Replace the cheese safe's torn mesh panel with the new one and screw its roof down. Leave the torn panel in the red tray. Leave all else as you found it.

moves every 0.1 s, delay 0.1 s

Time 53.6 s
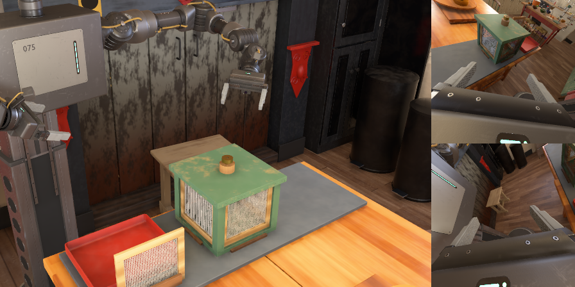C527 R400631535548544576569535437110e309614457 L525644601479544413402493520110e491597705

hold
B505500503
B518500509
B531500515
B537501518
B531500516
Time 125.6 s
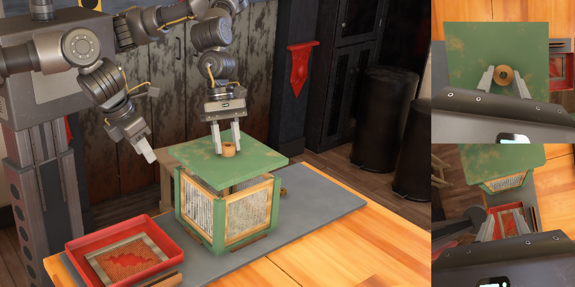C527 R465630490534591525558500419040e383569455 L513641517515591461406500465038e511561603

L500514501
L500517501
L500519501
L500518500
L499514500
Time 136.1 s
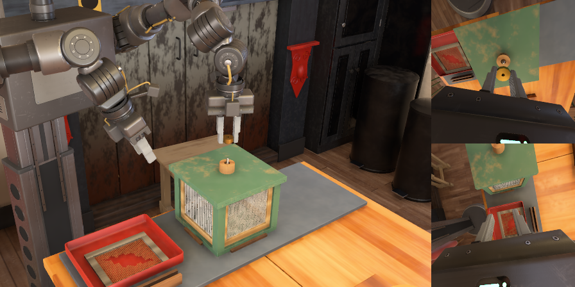C527 R465630490534591525558500419040e383569455 L513634518500600500599500517027e493555578

hold
hold
L499502500
L500506500
L500511501
L500515501
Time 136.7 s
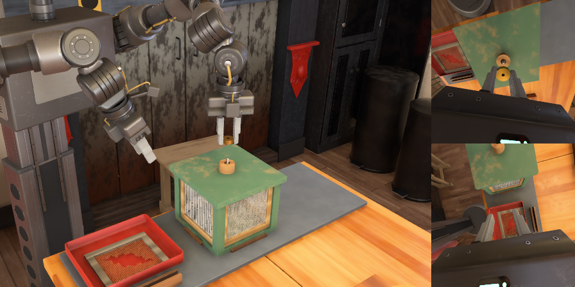C527 R465630490534591525558500419040e383569455 L513636518500600500599500517027e494556578

L500518500
L500519500
L500516500
L500512500
L500508500
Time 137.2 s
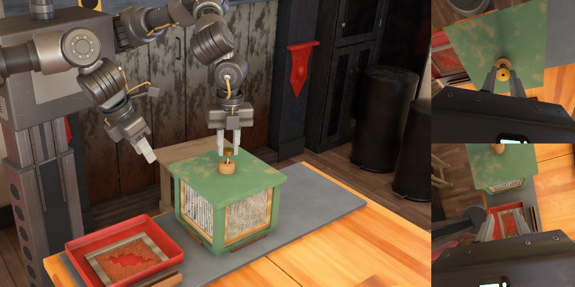C527 R465630490534591525558500419040e383569455 L513644518500600500599500516027e497561578

L500506501
L500504501
L500504500
hold
hold
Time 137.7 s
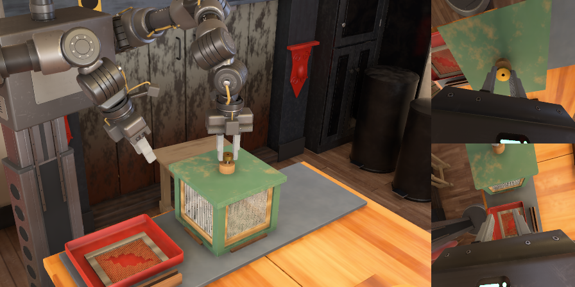C527 R465630490534591525558500419040e383569455 L513647518500600500599500517027e498563578

hold
L500503500
L500505500500504500500
L500505500500522500500
L500502500500543499500
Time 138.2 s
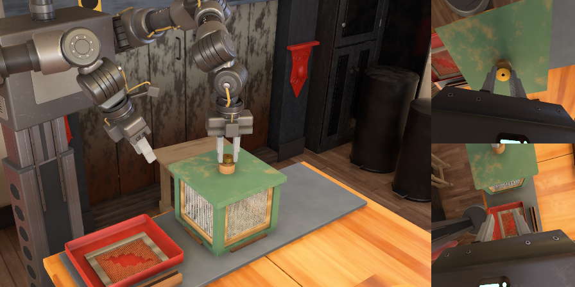C527 R465630490534591525558500419040e383569455 L513648518500600500600500506027e497563577

L500502500500555499500
L500502500500559500500e498498499
L500502500500559500500e500501499
L500502500500559500500e500501499
L500502500500559499500e500500499
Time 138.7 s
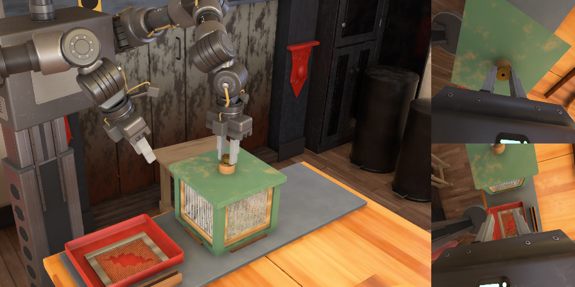C527 R465630490534591525558500419040e383569455 L513648518500600500562500421027e496561577

L500502500500559499500e501501500
L500502499500559500500e501502500
L500502499500560500500e500501500
L500502499500560500500e500501500
L500502499500560500500e501501501
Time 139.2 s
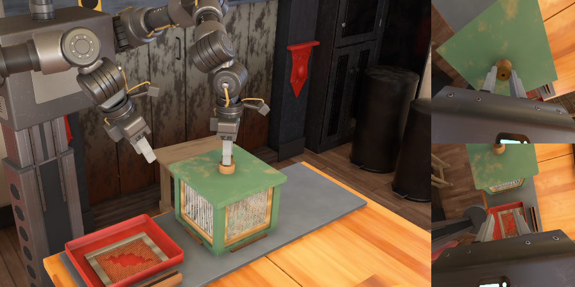C527 R465630491534591525558500419040e383569455 L513648518500600500467500406027e496561577

L500502499500559500500e502503501
L500502499500560500500
L500502499500560500500e499499500
L500502499500560500500e500500501
L500502499500559500500e501502501
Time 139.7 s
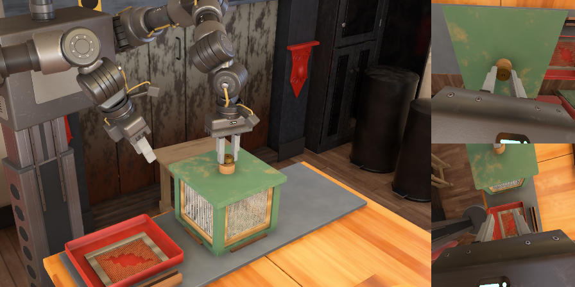C527 R465630491534591525558500419040e383569455 L513648518500600500403500477027e496561577

L500502499500559500500e501502500
L500502499500560500500e501501500
L500502499500559500500e501501500
L500502499500559500500e500500500
L500502499500559500500e500501500
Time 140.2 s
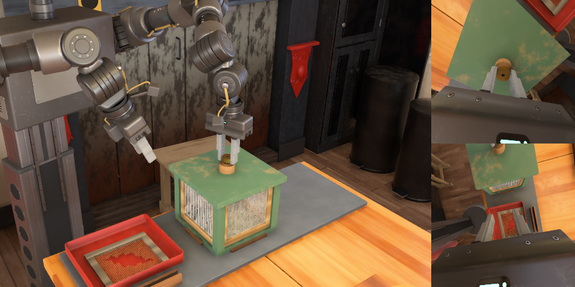C527 R465630491534591525558500419040e383569455 L513648518500600500428500570027e496561577

L500502499500559500500
L500502499500556500500
L500502499500541500500
L500502499500522500511
L500502499500507500500
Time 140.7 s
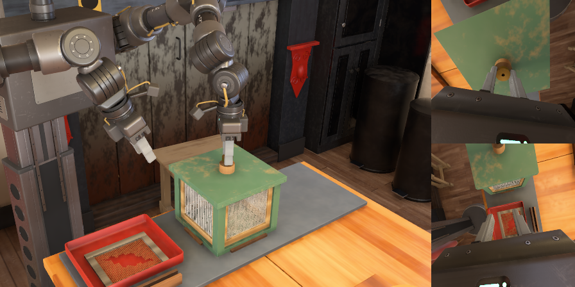C527 R465630491534591525558500419040e383569455 L513648518500600500497500600028e494558577

L500502499500495500500
L500500500500474500500
L500499501500454500500
L500499501500443500500
L500500501500440500500
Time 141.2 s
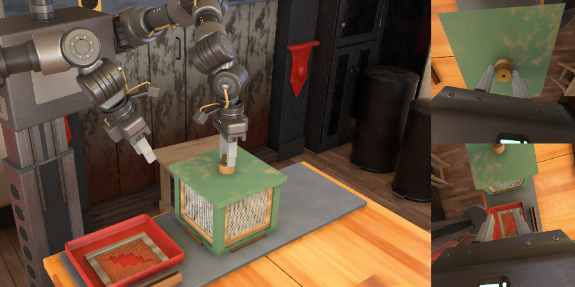C527 R465630490534591525558500419040e383569455 L513648518500600500449500586038e496561577

L500500500500441500500
L500500500500440500500
L500500500500440500500e503507500
L499500500500440500500e500501500
L499499500500440500500e499497500
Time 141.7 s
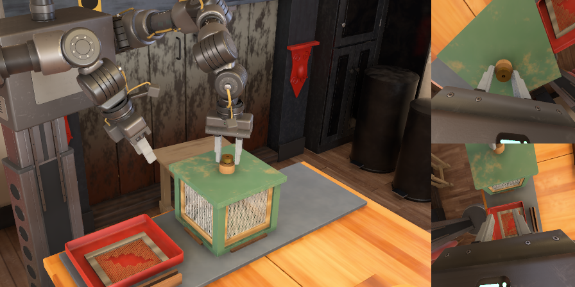C527 R466630490534591525558500419040e383569455 L513649518500600500400500501038e499566577

L499499500500440500500
L500500500500441500500e501501501
L500501501500440500500e499498500
L501499500500441500500e498497500
L499499500500440500500e499499499
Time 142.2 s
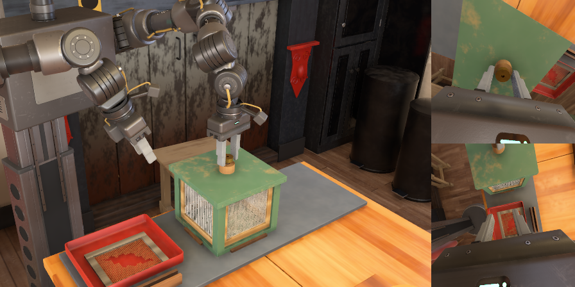C527 R466630490534591525558500419040e383569455 L513648518500600500448500415038e499565578

L499500500500440500500e500501500
L500500500500440500500e500500500
L500500501500440500500e500500500
L500499501500440500500e500499500
L500500500500440500500e500501499
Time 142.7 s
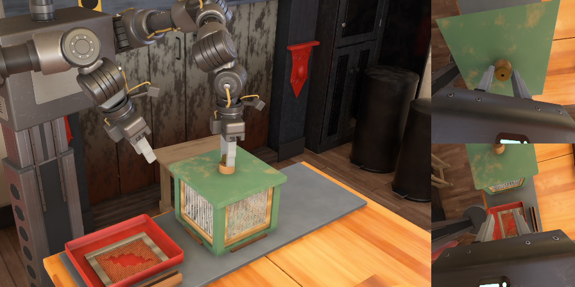C527 R465630490534591525558500419040e383569455 L513648518500600500545500411038e499565578

L500500500500440500500e500501499
L500500500500440500500e499500499
L500499500500440500500e499499500
L500499500500440500500e499499500
L500500501500441500500e500499500
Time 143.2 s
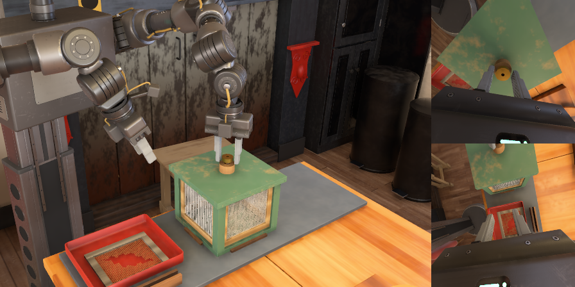C527 R465630490534591525558500419040e383569455 L513648518500600500600500493038e498565577

L500500501500440500500e500500501
L500500500500443500500e501502501
L500500500500457500500
L500500500500474500462
L499500500499488501500
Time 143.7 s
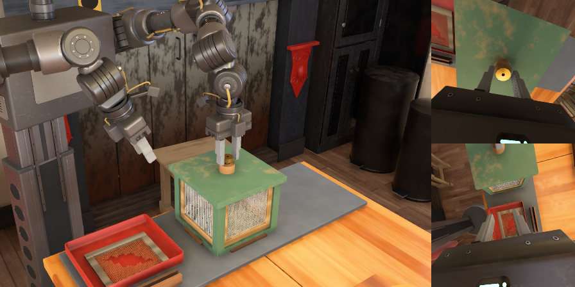C527 R465630490534591525558500419040e383569455 L513648518500600501574499568038e499567577

L500499500500494500500
L500499500500498500500
hold
hold
hold
hold
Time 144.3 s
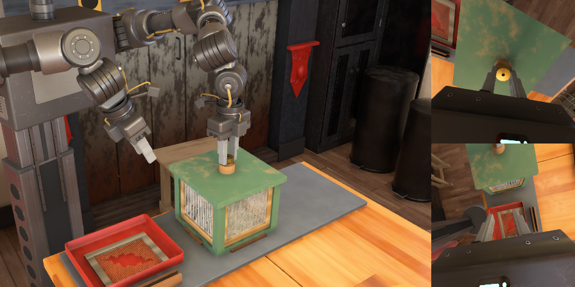C527 R465630490534591525558500419040e383569455 L513648518500600500570500571027e499567577

L499499500500523500500
L499500500500546500500e495489501
L500500500500560500500
L500500500500561500500
L500500500500560500500
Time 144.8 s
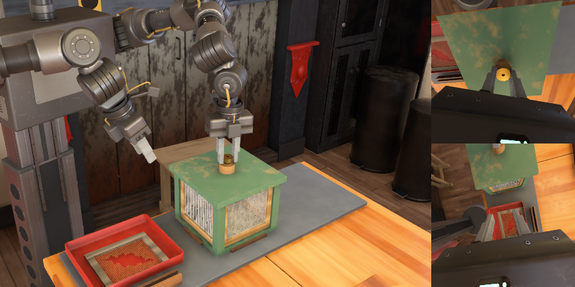C527 R465630490534591525558500419040e383569455 L513648518500600500600500509027e497563577

L500500500500561500500e497493501
L500500500500560500500e499497501
L500500500500560500500e501501501
L501500500500560500500
L501500500500560500500e500499501
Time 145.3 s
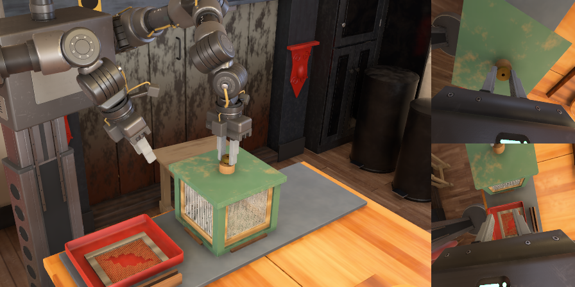C527 R465630490534591525558500419040e383569455 L513648518500600500559500419027e496561577

L501500500500560500500e501500501
L501500500500560500500e501501501
L501500500500561500500e500501500
L501500499500560500500e500501500
L501500499500560500500e501501500
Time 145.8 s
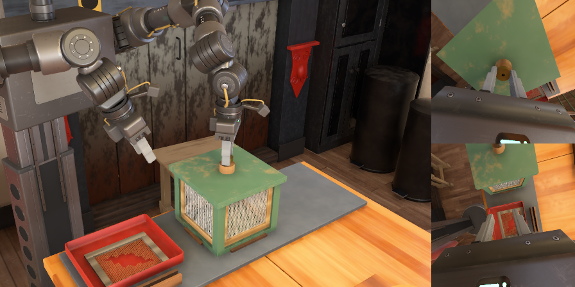C527 R465630490534591525558500419040e383569455 L512648518500600500461500408027e496561577

L501500499500561500500e500500500
L501500499500560500500e500501500
L501500499500561500500e500501500
L500500499500560500500e500500500
L500500499500561500500e499499500
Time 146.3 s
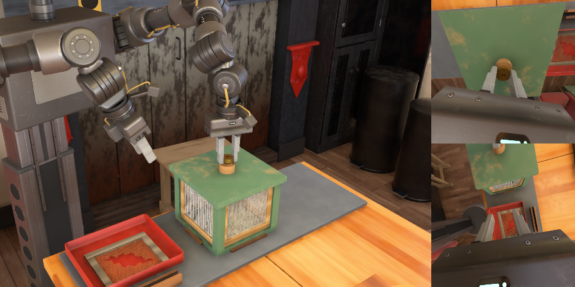C527 R465630491534591525558500419040e383569455 L513648518500600500401500486027e496561577

L500500499500561500500e500501499
L500500499500560500500e500501499
L500500499500560500500e499500499
L500500499500560500500e498499499
L499500499500560500500
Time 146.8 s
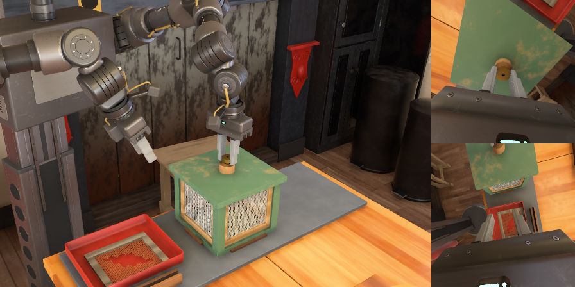C527 R465630491534591525558500419040e383569455 L513648518500600500438500578027e496561577

L499500499500557500500
L499500499500541500500
L499500499500522500511
L499500499500506500500
L499499499500495500500
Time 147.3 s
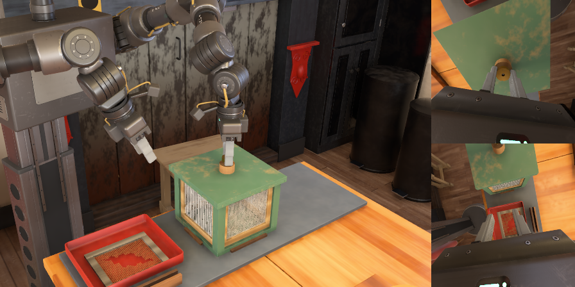C527 R466630490534591525558500419040e383569455 L513648518500600500492500600032e494558577

L500500500500474500500
L500500501500453500500
L501500501500442500500
L501500501500440500500
L500500500500440500500
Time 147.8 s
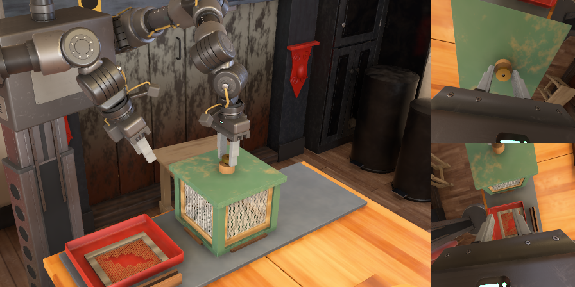C527 R465630490534591525558500419040e383569455 L513648518500600500428500569038e497563577

L499500500500441500500
L499500500500440500500e504507500
L500500500500440500500e501501500
L500500500500440500500e499498500
L500500500500440500500e499499500
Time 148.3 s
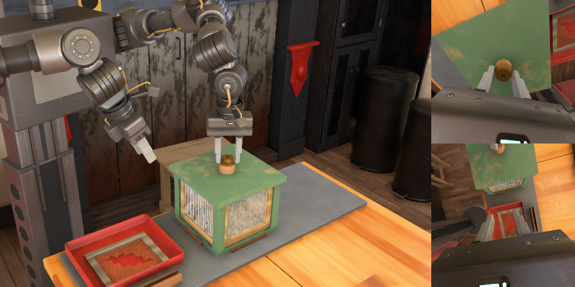C527 R465630490534591525558500419040e383569455 L513648518500600500403500474038e499565577

L500500500500440500500e500500500
L500499500500440500500e500500500
L500500500500440500500e500500500
L500500501500441500500e500500500
L499500501500440500500e500499500
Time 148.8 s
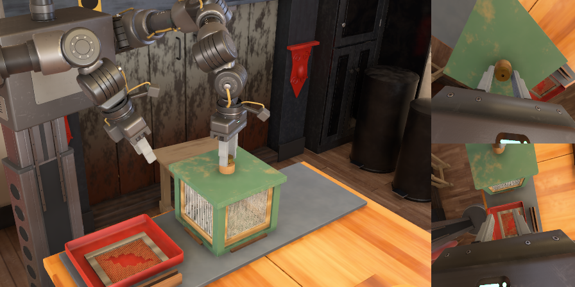C527 R465630490534591525558500419040e383569455 L513648518500600500472500404038e499565578

L499500500500440500500e500501500
L500500500500440500500e500501499
L500500500500440500500e499500499
L500499500500440500500e499498499
L500500500500440500500e500501499
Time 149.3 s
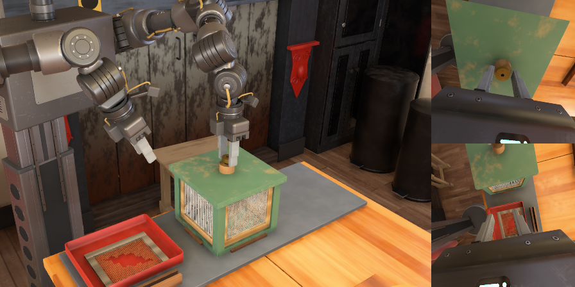C527 R465630490534591525558500419040e383569455 L513648518500600500568500427038e498565577

L500500501500440500500e500500500
L500500501500440501500e500500500
L500499500500441500500e500501501
L500500500500440500500e500500500
L499501500500440500500e499499500
